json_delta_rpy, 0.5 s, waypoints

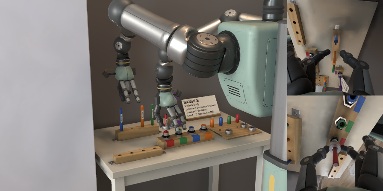R 478 151 92, -3 -2 -100, -92 -40 4, 26, tips 0 -24 145, 23 78 145, 0 20 146, -23 78 145. L 630 272 182, -5 0 -100, 100 0 -5, 25, tips 0 22 145, 23 -103 129, 0 -20 147, -23 -99 132. Base. Camera -890 857 647, 88 -39 -27, -41 -91 -2

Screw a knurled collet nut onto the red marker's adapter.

{"right": {"position": {"x": -0.1, "y": 0.1, "z": -20.3}, "rotation": {"roll": 0.3, "pitch": -0.3, "yaw": -17.2}, "grip": 0.09, "thumb": {"thumb_x": 0.0, "thumb_y": 10.5, "thumb_z": -3.0}, "middle": {"middle_x": 0.0, "middle_y": -14.7, "middle_z": -5.0}, "ring": {"ring_x": 0.0, "ring_y": -0.1, "ring_z": 0.1}}, "left": {"position": {"x": -0.2, "y": -0.1, "z": 0.2}, "rotation": {"roll": 0.7, "pitch": -0.1, "yaw": -0.5}, "grip": 0.20, "thumb": {"thumb_x": 0.0, "thumb_y": 0.0, "thumb_z": -0.1}, "index": {"index_x": 0.0, "index_y": 0.8, "index_z": 0.6}, "middle": {"middle_x": 0.0, "middle_y": -0.1, "middle_z": 0.0}, "ring": {"ring_x": 0.0, "ring_y": -4.6, "ring_z": -4.5}}, "base": {"forward": 0.6, "left": -0.1, "turn_left": -0.1}}
